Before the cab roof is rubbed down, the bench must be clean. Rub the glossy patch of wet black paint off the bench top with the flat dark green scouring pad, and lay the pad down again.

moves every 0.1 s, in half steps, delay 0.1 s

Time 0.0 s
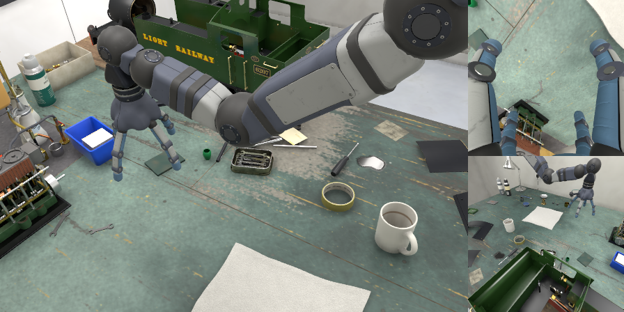C542 R444651423500600500445500416150t500414647i586500647m500586647r414500647e499608391

hold
B501496500
B504485500
B508470500
B512457500
B514449500
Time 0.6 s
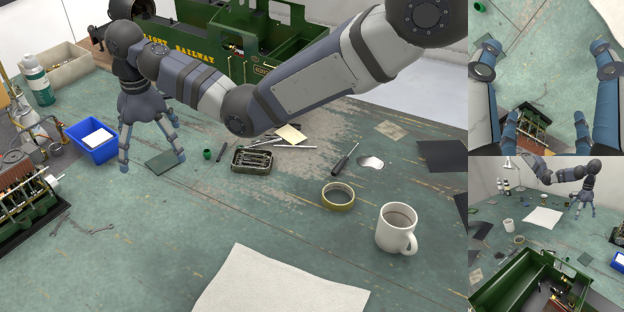C542 R448651435500600500445500416150t500414647i586500647m500586647r414500647e503608402

B515446500
B514448500
B512454500
B510464500
B505478500
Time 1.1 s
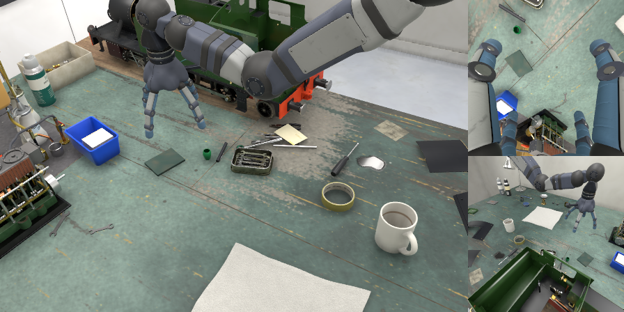C542 R456651461500600500445500416150t500414647i586500647m500586647r414500647e511608429

B501492500
hold
hold
hold
hold
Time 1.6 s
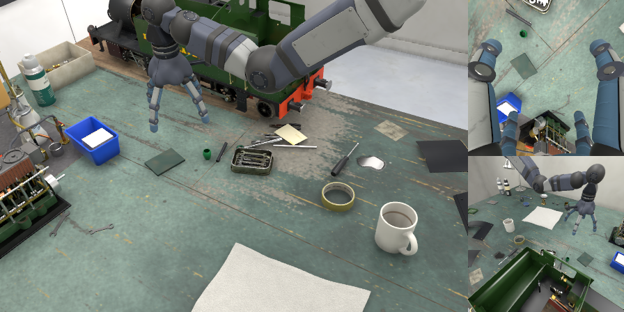C542 R457651463500600500445500416150t500414647i586500647m500586647r414500647e512608430

hold
Ri503500499r497500499
Ri511500495r489500495
Ri517500491r483500491
Ri521500487r479500487
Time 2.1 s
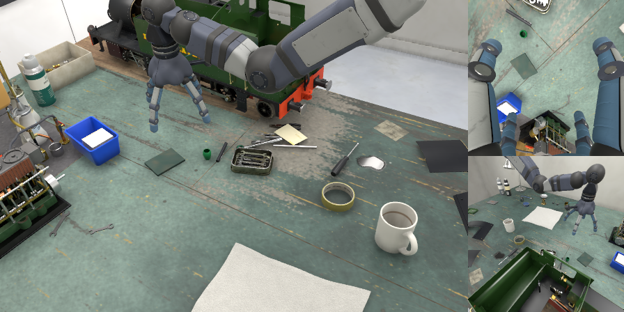C542 R457651463500600500445500416150t500414647i595500643m500586647r405500643e512608430

Ri517500489r483500489
Ri511500492r489500492
Ri507500494r493500494
hold
hold
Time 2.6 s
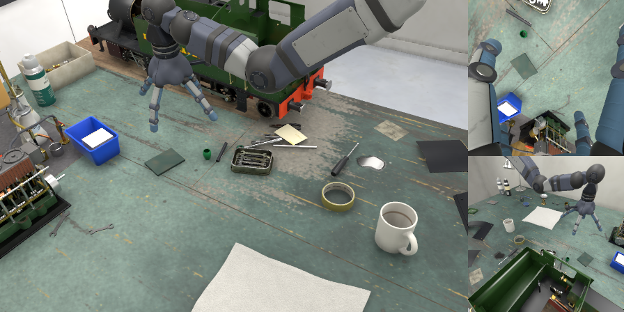C542 R457651463500600500445500416150t500414647i613500630m500586647r387500630e512608430

R494496504500490500500t500504500m500496500
R487492510500474500500t500507500m500493500
R480486516500466500500t500510500m500490500
R474480520500464500500t500510500m500490500
R469474522500462500500t500509500m500490500
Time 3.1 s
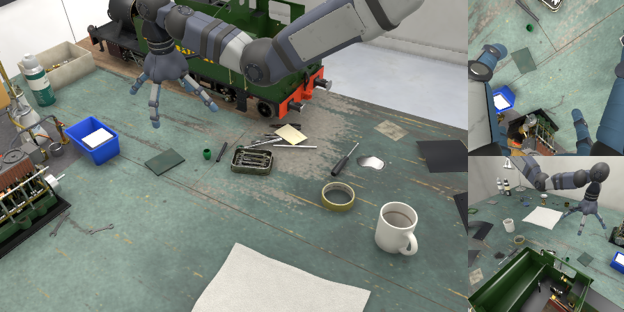C542 R453648466500600500466500406134t500425647i614500629m500575647r386500629e508603433

R468470523500462500500t500507500m500491500
R468466523500464500500t500505500m500496500
R470462524500464500500t500504500m500496500
R470458524501464503500t500504501i499500502m500486500r501500502
R473456523501464503500t500496500i501500500m500500499r499500500
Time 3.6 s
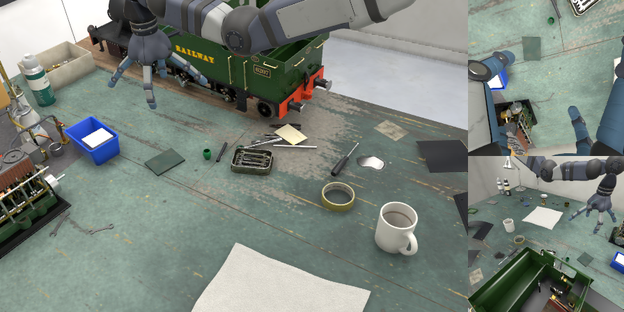C542 R445638473500600500501500400114t500434647i614500629m500564647r386500629e501588438

R476456520500462500500t500499499m500502499
R481456520500462500500t500504499i499500500m500497500r501500500
R484458517500464500500t500503499i499500500m500502500r501500500
R487460514500464500500t500501500i501500499r499500499
R491462511502464501500i504500496r496500496
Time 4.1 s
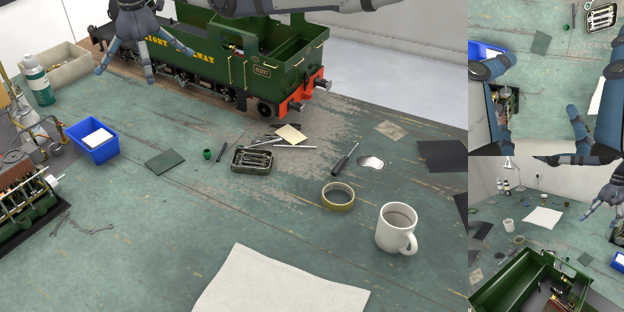C542 R439626478500600499537499407113t500435646i611500632m500564647r389500632e496571442

R494466508502464501500i504500496r496500496
R498470506500462500500i504500496r496500496
R498476506500462500500i502500498r498500498
R501486503500474500500
hold
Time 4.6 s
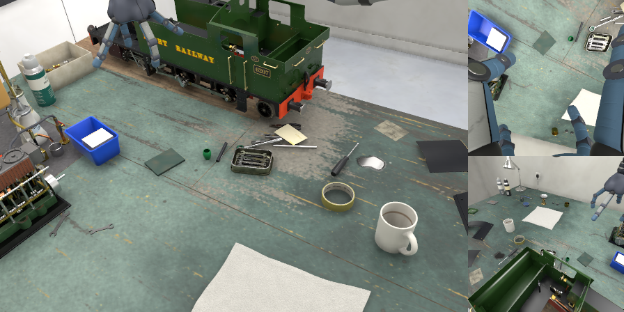C542 R439619479500600500565500424115t500434647i611500632m500565647r389500632e495565444

R500500500
R500500500500500500500
hold
R500500500i503500498r497500498
R500502500
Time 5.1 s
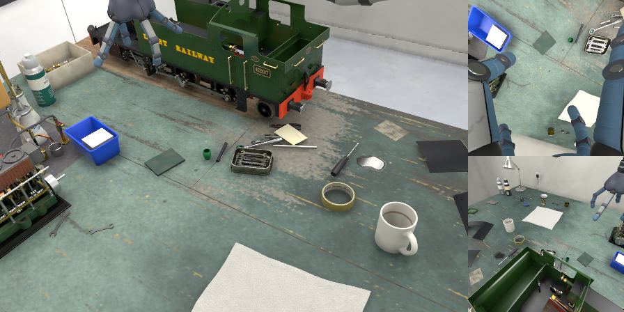C542 R439619479500600500565500424115t500434647i611500632m500565647r389500632e495565444

R500508500i504500496r496500496e497502501
R500516500i502500498r498500498e497510501
R500522500e497522501
R500530500e497530501
R500538500e497536501
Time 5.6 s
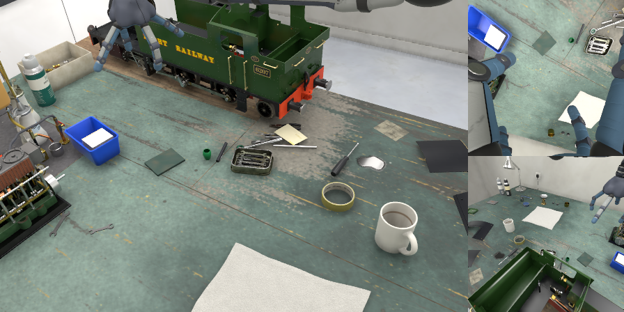C542 R439624479500600500565500424115t500434647i614500629m500565647r386500629e495569444

R500542500e500538500
R500540500e500534500
R500534500e497532501
R500534500e500534500
R500532500e500532500
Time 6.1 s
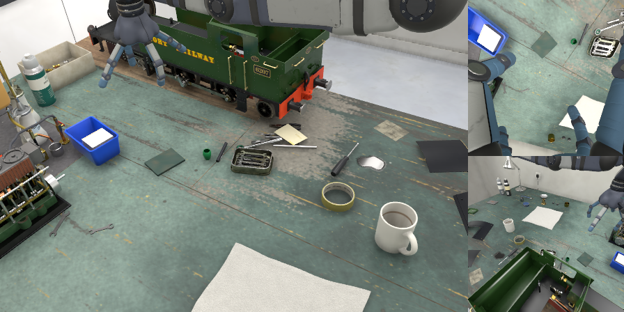C542 R439635479500600500565500424115t500434647i614500629m500565647r386500629e495579444

R500528500e497530501
R500532500e500534500
R500532500e500532500
R500532500e500530500
R500530500e500530500
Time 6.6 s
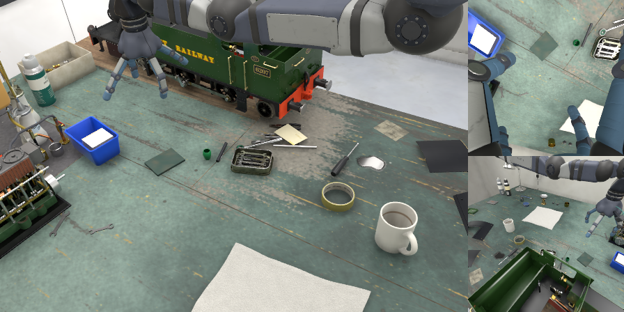C542 R439643479500600500565500424115t500434647i614500629m500565647r386500629e495588444

R500530500e500530500
R500532500e497532501
R500532500e497534501
R500538500e500538500
R500536500e500536500
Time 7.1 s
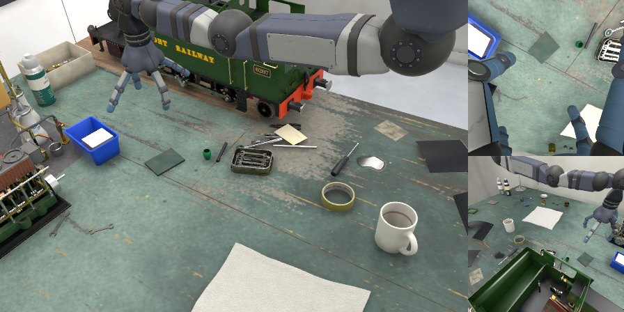C542 R439653479500600500565500424115t500434647i614500629m500565647r386500629e495597444

R500536500e500534500
R500532500e497534501
R500534500e500534500
R500532500e500534500
R500532500e500532500
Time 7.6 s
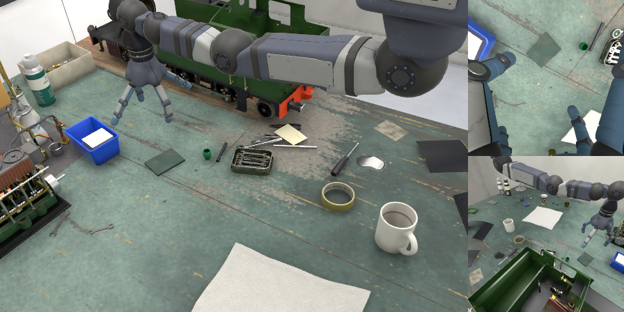C542 R439662479500600500565500424115t500434647i614500629m500565647r386500629e495607444

R500534500e500532500
R500534500e500532500
R500532500e497532501
R500536500e500536500
R500534500e500534500
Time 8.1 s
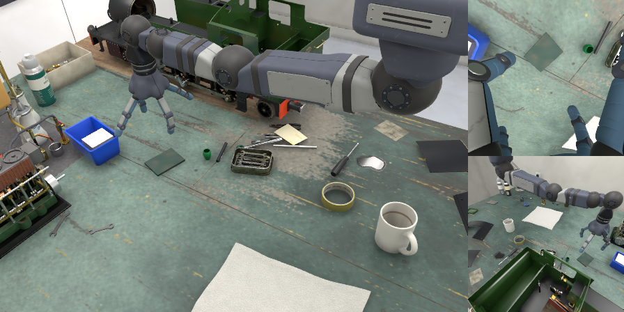C542 R439672479500600500565500424115t500434647i614500629m500565647r386500629e495616444

R500530500e500530500
R500528500e497530501
R500534500e500534500
R500534500e500534500
R500532500e500532500
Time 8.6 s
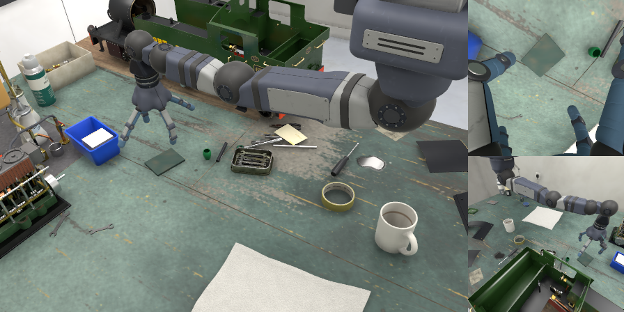C542 R439681479500600500565500424115t500434647i614500629m500565647r386500629e495625444

R500532500e500532500
R500530500e500530500
R500528500e500530500
R500530500e497532501
R500538500e500536500
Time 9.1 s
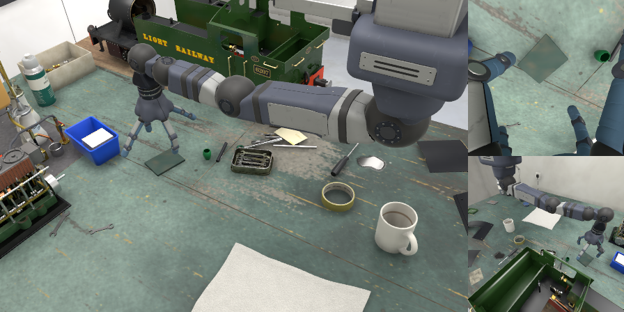C542 R439689479500600500565500424115t500434647i614500629m500565647r386500629e495634444

R500536500e500534500
R500532500e500532500
R500530500e500532500
R500528500e500530500
R500522500e499528502
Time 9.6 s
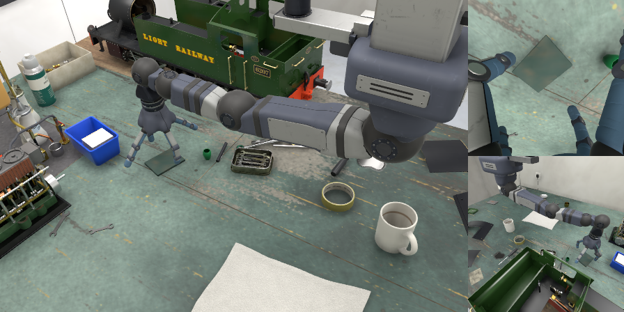C542 R439698479500600500565500424115t500434647i614500629m500565647r386500629e495643444

R500514500e499520502
Re498510499
hold
hold
hold
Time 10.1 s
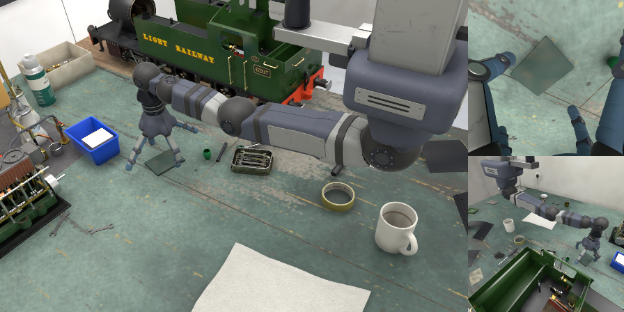C542 R439700479500600500565500424115t500434647i614500629m500565647r386500629e495645444

hold
R500518500
R501534498
R503538499498502499500
R500534500
